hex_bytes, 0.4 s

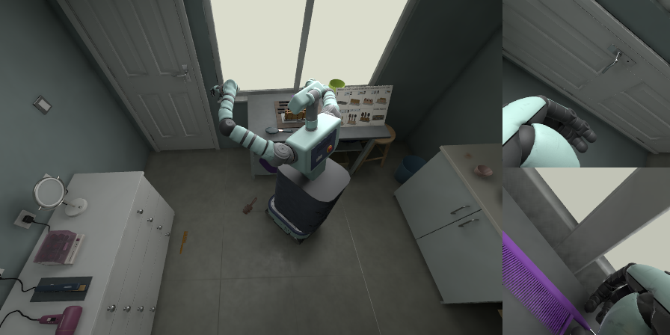R 439 1238 1657, 2 100 0, -11 0 99, 10, tips 14 24 91, 15 55 91, 5 37 62. L -263 866 1167, -34 93 14, 71 35 -61, 30, tips 12 -18 105, 18 -61 105, 3 -61 105. Base. Camera 1996, -3 82 57, 100 4 0

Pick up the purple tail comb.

80C802802800800800E997FF8287FE8097E58068008008008008008008008008009FA800800800800800800800800800800800800
